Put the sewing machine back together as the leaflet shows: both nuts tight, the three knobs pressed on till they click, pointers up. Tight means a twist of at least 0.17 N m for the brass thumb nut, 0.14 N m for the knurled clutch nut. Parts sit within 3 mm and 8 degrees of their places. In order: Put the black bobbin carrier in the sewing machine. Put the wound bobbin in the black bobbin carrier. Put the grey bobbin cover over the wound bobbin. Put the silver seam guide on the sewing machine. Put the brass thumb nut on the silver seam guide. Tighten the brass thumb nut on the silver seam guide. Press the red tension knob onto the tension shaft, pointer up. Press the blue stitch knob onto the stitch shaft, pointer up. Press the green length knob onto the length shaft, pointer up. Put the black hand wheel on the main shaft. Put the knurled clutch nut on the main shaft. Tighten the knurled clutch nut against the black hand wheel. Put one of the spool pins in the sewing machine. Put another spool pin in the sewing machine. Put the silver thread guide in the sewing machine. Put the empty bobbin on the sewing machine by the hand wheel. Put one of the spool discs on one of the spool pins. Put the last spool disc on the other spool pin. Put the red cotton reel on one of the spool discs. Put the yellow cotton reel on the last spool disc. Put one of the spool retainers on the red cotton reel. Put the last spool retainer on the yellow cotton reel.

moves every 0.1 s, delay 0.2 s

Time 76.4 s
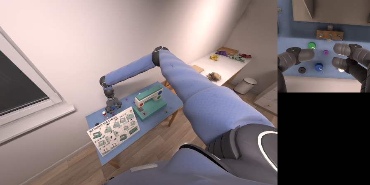C546 R436704384501600498418500442034t500471659i515527660m485527660e527570389 E480545

R458549496
R466546496
R474541497
R484532498e478524485
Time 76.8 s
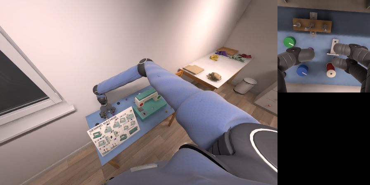C546 R417725383501600498418500442034t500471659i515527660m485527660e507586380 E480545

R492523499
R498512500
hold
hold
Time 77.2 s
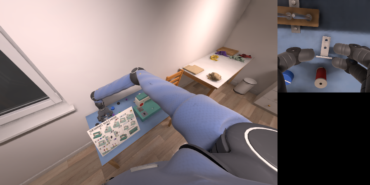C546 R411738383501600499418500442034t500471659i515527660m485527660e501593376 E480545

hold
R497511499501503500500
R495522499501507500500
R496525498
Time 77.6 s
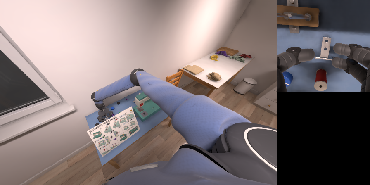C546 R411739383500600500418500443034t500471659i515527660m485527660e500595375 E480545

R498520499500502500500
R500515499
R500509499
R500504499
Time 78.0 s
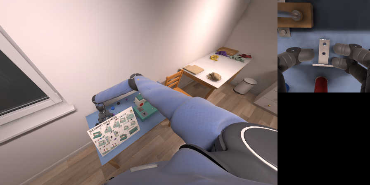C546 R410749383501600499415500448034t500471659i515527660m485527660e498602371 E480545

R499500499
hold
hold
R500500499
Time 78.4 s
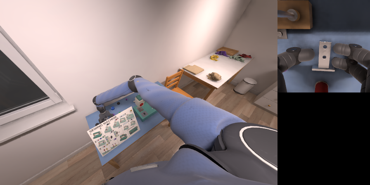C546 R410751383500600500415500448034t500471659i515527660m485527660e497603371 E480545

R500501499
R500501499
R500501499i500501500
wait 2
R500498499t500505501i500497501m500497501
R500496499i500496501m500496501
Rt500505500i500495500m500495500
Rt500503500i500495500m500495500
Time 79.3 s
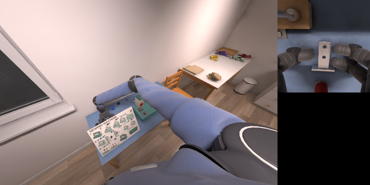C546 R410751383500600500415500448031t500473659i515526660m485526660e498603371 E480545

Rt500503500i500495500m500495500
Ri500495500m500495500
Rt500503500i500495500m500495500
Rt500500499i500495500m500495500
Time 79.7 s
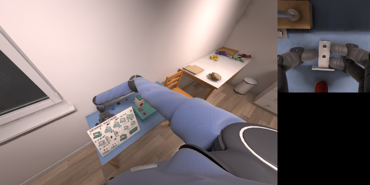C546 R410751383500600500415500448020t500477659i515520660m485520660e498603371 E480545

Ri500499499m500499499
Rt500503497i500498498m500498498
Rt500506497i500497498m500497498
Rm500497498
R499497499t500503499i500498499m500498499
